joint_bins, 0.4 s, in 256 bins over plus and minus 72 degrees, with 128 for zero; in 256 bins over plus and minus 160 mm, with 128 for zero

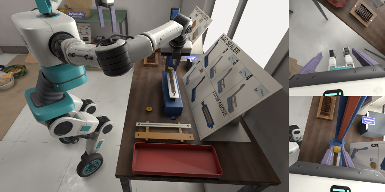R joints -5 104 10 94 -61 77 -42, 445 -457 102, 27 28 -92, 73 -69 1, 33. L joints 127 13 -92 89 -54 97 -102, 373 6 210, 0 0 -100, 0 -100 0, 128. Torso joints 213. Base. Camera -115 -870 504, 51 55 -66, 74 -67 1

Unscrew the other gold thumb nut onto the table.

149 140 105 157 102 109 230 67 128 128 128 128 128 128 128 255 128 128 128 128
